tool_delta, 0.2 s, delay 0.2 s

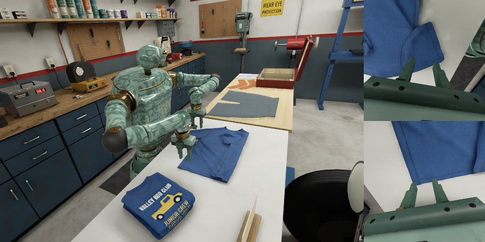R -31 566 724, 1 100 0, 88 -1 -48, 37. L 53 568 1042, 0 100 0, -88 0 47, 43. Base. Camera 631, -4 45 89, 100 8 0

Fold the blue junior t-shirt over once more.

R500478520498500500500 L502523520499500500500 B500500500
